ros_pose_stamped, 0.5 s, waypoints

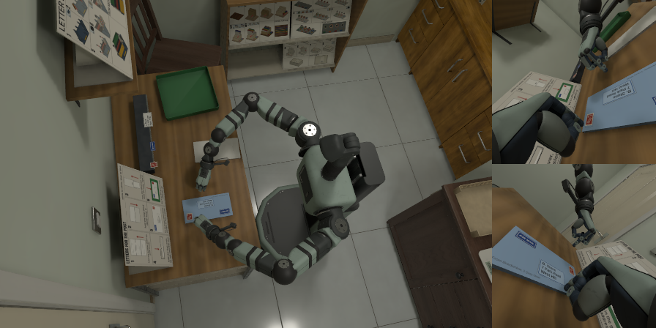R 559 -108 871, 15 29 -95, 44 84 33, 0, tips 18 37 67, 14 40 105, 5 36 62, -8 33 55. L 595 46 891, 20 -25 -95, -57 76 -32, 0, tips 18 -37 68, 14 -41 105, 5 -37 63, -8 -34 55. Base. Camera 587 453 2589, -13 -35 -93, -98 19 7
right_pose: {position: {x: 0.5594, y: -0.1080, z: 0.8707}, orientation: {x: 0.235, y: 0.958, z: 0.161, w: 0.040}}
right_gripper: {position: 0.0000}
right_thumb: {thumb_x: 0.0181, thumb_y: 0.0372, thumb_z: 0.0675}
right_index: {index_x: 0.0144, index_y: 0.0401, index_z: 0.1046}
right_middle: {middle_x: 0.0052, middle_y: 0.0362, middle_z: 0.0621}
right_ring: {ring_x: -0.0082, ring_y: 0.0334, ring_z: 0.0554}
left_pose: {position: {x: 0.5950, y: 0.0455, z: 0.8914}, orientation: {x: -0.311, y: 0.937, z: -0.150, w: 0.056}}
left_gripper: {position: 0.0000}
left_thumb: {thumb_x: 0.0180, thumb_y: -0.0371, thumb_z: 0.0676}
left_index: {index_x: 0.0143, index_y: -0.0407, index_z: 0.1048}
left_middle: {middle_x: 0.0049, middle_y: -0.0367, middle_z: 0.0629}
left_ring: {ring_x: -0.0082, ring_y: -0.0336, ring_z: 0.0552}
base: {forward: 0.0000, left: 0.0000, turn_left: 0.000}

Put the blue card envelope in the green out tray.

right_pose: {position: {x: 0.5578, y: -0.1035, z: 0.8532}, orientation: {x: 0.233, y: 0.961, z: 0.146, w: 0.040}}
right_thumb: {thumb_x: 0.0185, thumb_y: 0.0372, thumb_z: 0.0681}
right_index: {index_x: 0.0139, index_y: 0.0410, index_z: 0.1050}
right_middle: {middle_x: 0.0050, middle_y: 0.0367, middle_z: 0.0628}
right_ring: {ring_x: -0.0083, ring_y: 0.0331, ring_z: 0.0557}
left_pose: {position: {x: 0.5583, y: 0.0423, z: 0.8539}, orientation: {x: -0.248, y: 0.958, z: -0.141, w: 0.041}}
left_thumb: {thumb_x: 0.0184, thumb_y: -0.0373, thumb_z: 0.0682}
left_index: {index_x: 0.0142, index_y: -0.0409, index_z: 0.1051}
left_middle: {middle_x: 0.0051, middle_y: -0.0368, middle_z: 0.0627}
left_ring: {ring_x: -0.0082, ring_y: -0.0336, ring_z: 0.0551}
base: {forward: -0.0001, left: 0.0000, turn_left: 0.000}
